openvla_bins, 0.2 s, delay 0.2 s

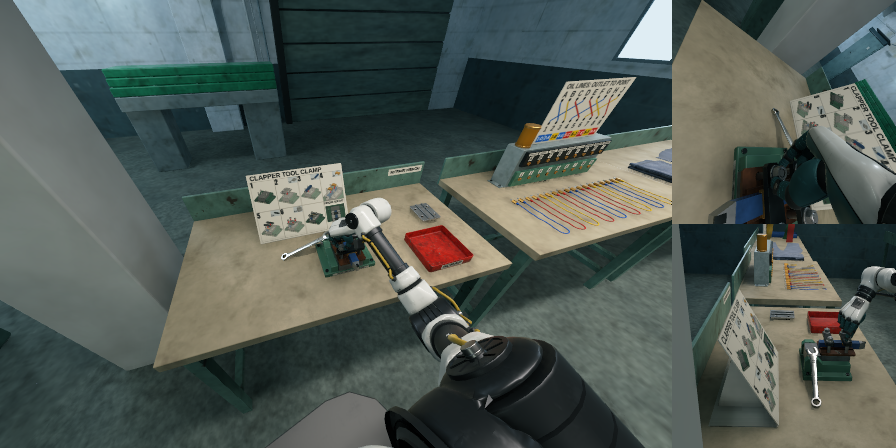R 19 79 797, 7 63 77, -94 -21 25, 6, tips 17 32 124, 16 61 124, 6 45 62, -11 43 56, -22 42 51. Base. Camera 1568, 0 -76 -65

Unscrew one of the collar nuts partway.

128 128 128 128 128 128 36 128 127 128 128 129 128 128 128 128 128 128 128 128 128 128 128 128 128
